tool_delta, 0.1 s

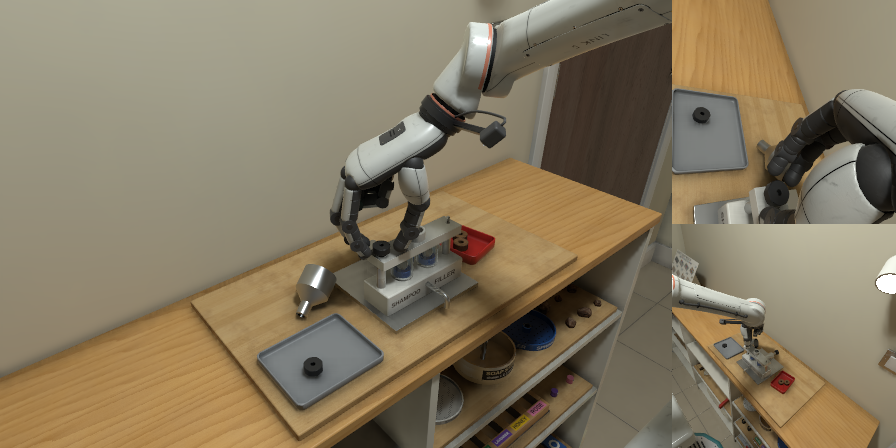R 52 429 649, 0 100 1, -100 0 0, 33, tips 21 39 176, 34 93 178, 9 94 178, -14 57 93, -30 56 84. Base. Camera 577, -2 52 85, 100 4 0

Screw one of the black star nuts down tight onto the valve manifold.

R500500500500501458501t500499500i500500500m500500500r500500500l500500500
